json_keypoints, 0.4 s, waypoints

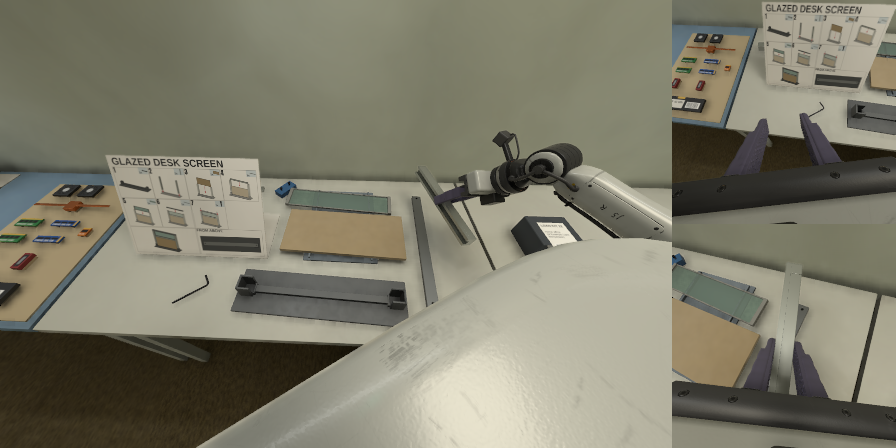R 405 -529 136, 57 2 -82, -26 -94 -21, 27. L 441 347 311, 61 -20 -76, -27 -96 4, 50. Base. Head -28 50. Camera 138 -36 584, 57 -30 -77, -47 -88 0
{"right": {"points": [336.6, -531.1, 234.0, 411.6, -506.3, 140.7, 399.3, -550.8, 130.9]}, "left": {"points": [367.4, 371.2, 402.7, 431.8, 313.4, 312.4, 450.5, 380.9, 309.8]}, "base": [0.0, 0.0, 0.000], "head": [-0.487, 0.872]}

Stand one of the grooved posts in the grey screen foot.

{"right": {"points": [305.3, -484.3, 260.2, 381.7, -427.0, 186.9, 383.6, -444.7, 177.8]}, "left": {"points": [380.7, 270.9, 422.8, 408.4, 181.1, 340.4, 449.1, 235.8, 324.2]}}
